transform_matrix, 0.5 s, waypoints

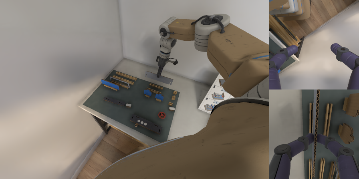R 447 -465 134, -4 6 -100, -54 84 7, 0, tips 0 -6 146, 0 9 147. L 179 297 503, 0 1 -100, 4 100 1, 60, tips 0 39 146, 0 -38 146. Base. Head -31 52. Camera 80 -40 650, 53 -32 -78, -52 -85 0
right matrix: -0.840 -0.541 -0.041 0.447 -0.542 0.838 0.061 -0.465 0.001 0.074 -0.997 0.134; gripper: 0.000; thumb: 0.000 -0.006 0.146; index: 0.000 0.009 0.147
left matrix: -0.999 0.043 0.002 0.179 0.043 0.999 0.007 0.297 -0.002 0.008 -1.000 0.503; gripper: 0.060; thumb: 0.000 0.039 0.146; index: 0.000 -0.038 0.146
base: 0.000 0.000 0.000
head: -0.549 0.900

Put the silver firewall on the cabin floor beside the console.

right matrix: -0.840 -0.540 -0.047 0.447 -0.542 0.838 0.064 -0.464 0.005 0.079 -0.997 0.147; thumb: 0.000 0.001 0.143; index: 0.000 0.000 0.143
left matrix: -0.999 0.043 0.002 0.180 0.043 0.999 0.007 0.297 -0.002 0.007 -1.000 0.503
